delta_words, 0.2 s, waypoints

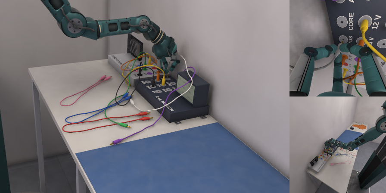R 136 591 1441, 25 92 31, -96 20 19, 7, tips 0 -10 151, 12 7 151, -10 6 151. Base. Camera 677, 3 45 89, 100 -6 0

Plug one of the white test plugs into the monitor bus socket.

R right 1 down 1 away 1 close 7t500514492i484491490m518490488 B500500500
